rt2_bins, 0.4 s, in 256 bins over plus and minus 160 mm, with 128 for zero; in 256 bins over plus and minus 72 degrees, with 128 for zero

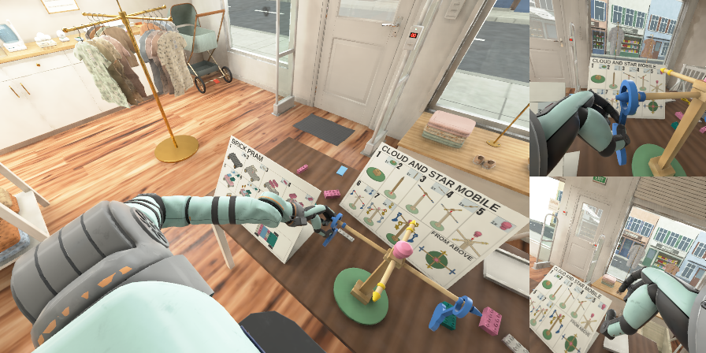R 481 -235 440, 37 45 -81, 92 -7 38, 22, tips 13 15 90, 14 63 91, 6 36 62. L 419 128 216, 9 -78 -61, -100 -9 -4, 0, tips 14 -29 91, 16 -45 92, 5 -37 56. Base. Head 42 44. Camera 74 55 750, 51 48 -72, 67 -74 -3

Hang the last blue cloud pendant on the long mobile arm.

0 128 128 128 128 128 128 183 128 128 128 128 128 128 128 128 128 128 121 121 128 128 128 255 128 128 128 128 128 128 128 128 128 128 128 128 128 128
